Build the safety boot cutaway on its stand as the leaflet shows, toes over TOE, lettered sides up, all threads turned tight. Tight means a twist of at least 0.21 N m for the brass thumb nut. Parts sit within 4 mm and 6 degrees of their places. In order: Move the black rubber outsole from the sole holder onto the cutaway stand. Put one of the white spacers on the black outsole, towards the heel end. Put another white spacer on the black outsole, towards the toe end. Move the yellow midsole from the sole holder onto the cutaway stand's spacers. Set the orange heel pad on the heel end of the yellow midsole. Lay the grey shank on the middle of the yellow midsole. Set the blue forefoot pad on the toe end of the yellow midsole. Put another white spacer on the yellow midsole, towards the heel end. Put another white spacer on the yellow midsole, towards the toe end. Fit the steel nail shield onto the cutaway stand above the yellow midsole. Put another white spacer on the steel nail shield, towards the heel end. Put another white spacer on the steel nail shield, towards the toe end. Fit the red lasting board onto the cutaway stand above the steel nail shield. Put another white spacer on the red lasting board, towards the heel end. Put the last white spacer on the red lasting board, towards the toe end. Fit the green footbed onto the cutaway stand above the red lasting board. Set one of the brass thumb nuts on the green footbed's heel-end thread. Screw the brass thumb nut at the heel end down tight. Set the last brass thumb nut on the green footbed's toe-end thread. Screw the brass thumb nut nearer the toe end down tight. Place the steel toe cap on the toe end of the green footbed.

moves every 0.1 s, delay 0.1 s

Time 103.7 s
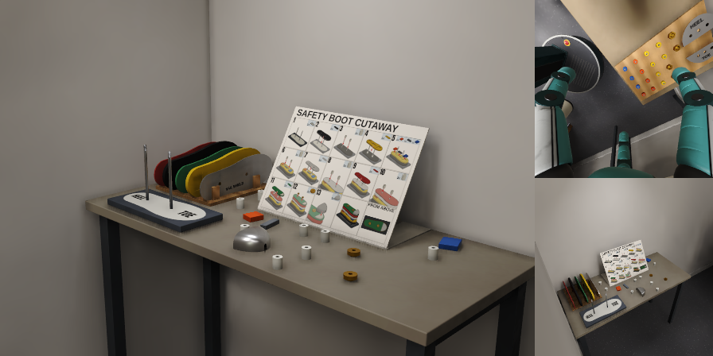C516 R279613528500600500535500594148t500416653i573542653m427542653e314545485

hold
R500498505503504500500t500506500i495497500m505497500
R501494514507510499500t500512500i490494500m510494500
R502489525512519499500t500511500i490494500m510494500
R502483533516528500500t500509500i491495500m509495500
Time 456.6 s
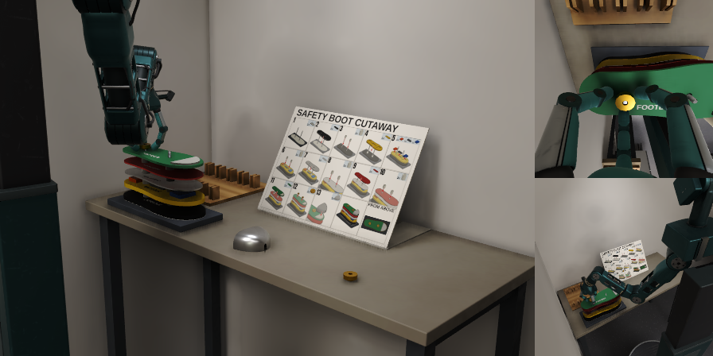C516 R423606708500600500526499403037t500473652i524514652m477513652e427577632

R500495500
hold
R500500500
R500500500
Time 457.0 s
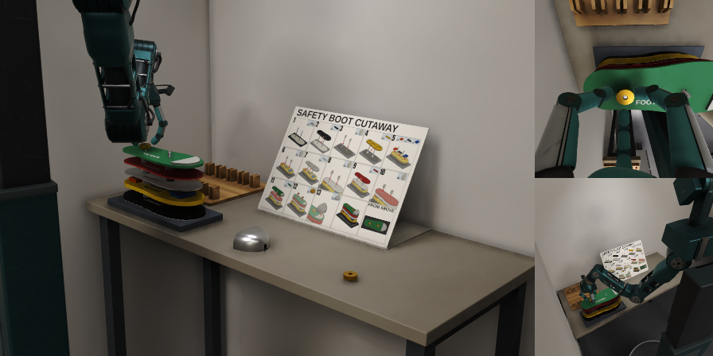C516 R423602708500600500526500403037t500473652i524514652m477513652e427576633

R500496500e500496500
R500488500e500488500
R500479500e500480500
R500473500e500476501
R500473500e500476501
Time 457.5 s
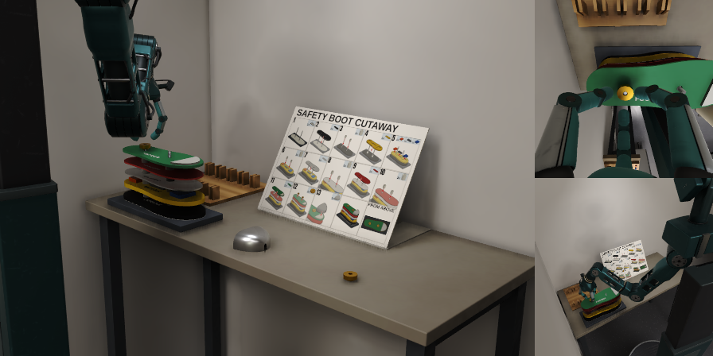C516 R423599708500600500526500403037t500473652i524514652m477513652e427572634

R500475500e500477501
R500478500e500478500
R500478500e500478500
R500481500e500479498
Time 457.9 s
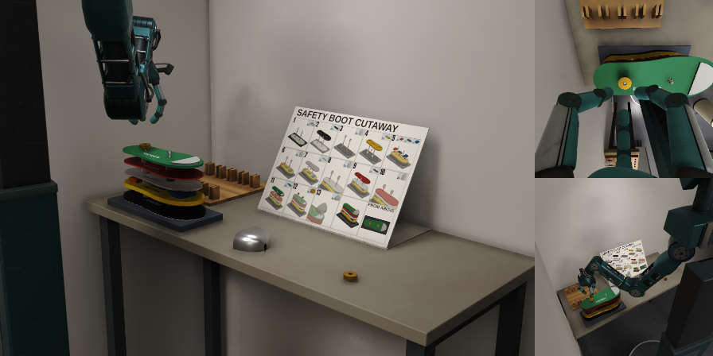C516 R423588708500600500526500403037t500473652i524514652m477513652e427562634

R500487500e500482497
hold
hold
hold
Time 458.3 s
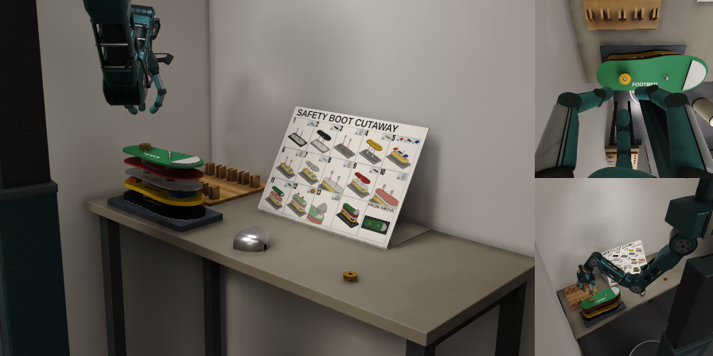C516 R423582708500600500526500403037t500473652i524514652m477513652e427555633

hold
hold
R500501499500493499500t500505500i497498500m504498500
R500504498499485498500t500510500i492495500m509495500
